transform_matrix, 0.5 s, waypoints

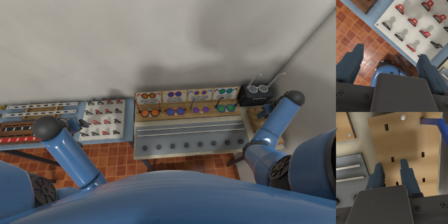R 449 -567 82, 13 1 -99, 1 -100 -1, 30. L 369 399 211, 32 20 -93, 53 -85 0, 94. Base. Camera 95 -4 856, 47 -3 -88, -6 -100 0
right matrix: 0.992 0.013 0.128 0.449 0.012 -1.000 0.010 -0.567 0.128 -0.008 -0.992 0.082; gripper: 0.030
left matrix: 0.785 0.529 0.322 0.369 0.489 -0.849 0.200 0.399 0.379 0.000 -0.925 0.211; gripper: 0.094
base: 0.000 0.000 0.000

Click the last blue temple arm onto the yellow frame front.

right matrix: 0.991 0.013 0.135 0.491 0.013 -1.000 0.001 -0.628 0.135 0.001 -0.991 0.082
left matrix: 0.785 0.529 0.321 0.369 0.489 -0.849 0.201 0.399 0.379 -0.001 -0.925 0.211
